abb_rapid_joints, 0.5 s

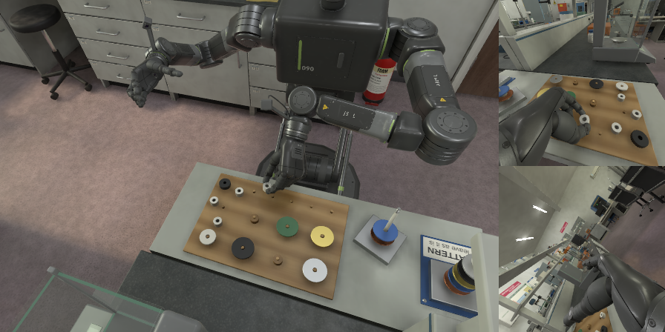R joints -25 40 60 133 110 -33 57, 378 -381 1044, 54 83 15, 83 -55 2, 96, tips 15 -12 123, 21 106 124, 4 106 125, -13 107 122, -28 104 102. L joints 96 14 -91 116 37 -94 139, 488 -72 862, 27 -47 -84, -88 -47 -2, 6, tips 15 -32 124, 15 -63 125, 6 -44 65, -10 -41 57, -22 -41 52. Torso joints 172. Base. Camera 925 40 1513, -58 -21 -78, -28 96 -5
T_ROB_R: MoveAbsJ [-25.3,40.0,60.3,132.9,110.5,-33.0,57.5], vmax, fine, tool0;
T_ROB_R: g_MoveTo 96.0;
T_ROB_R: Set_thumb [14.9,-12.0,123.1];
T_ROB_R: Set_index [21.1,105.6,124.2];
T_ROB_R: Set_middle [3.9,106.3,125.3];
T_ROB_R: Set_ring [-12.6,106.7,121.6];
T_ROB_R: Set_little [-28.2,104.4,102.2];
T_ROB_L: MoveAbsJ [95.8,14.2,-90.7,116.4,36.8,-94.1,139.2], vmax, fine, tool0;
T_ROB_L: g_MoveTo 6.2;
T_ROB_L: Set_thumb [15.2,-31.9,123.7];
T_ROB_L: Set_index [15.3,-62.6,125.2];
T_ROB_L: Set_middle [6.2,-43.6,64.6];
T_ROB_L: Set_ring [-9.7,-41.2,57.4];
T_ROB_L: Set_little [-21.6,-41.1,52.3];
Set_torso [172.3];
Set_base [0.0,0.0,0.0];

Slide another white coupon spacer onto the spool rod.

T_ROB_R: MoveAbsJ [-25.3,40.0,60.4,132.9,110.5,-33.0,57.5], vmax, fine, tool0;
T_ROB_L: MoveAbsJ [101.5,27.6,-85.1,123.6,45.4,-100.5,140.1], vmax, fine, tool0;
T_ROB_L: g_MoveTo 0.0;
T_ROB_L: Set_thumb [16.2,-41.4,121.6];
T_ROB_L: Set_index [17.2,-52.6,122.2];
T_ROB_L: Set_middle [6.2,-44.6,62.8];
T_ROB_L: Set_ring [-10.6,-42.9,55.7];
T_ROB_L: Set_little [-21.4,-41.6,51.4];
Set_base [0.0,0.1,0.0];
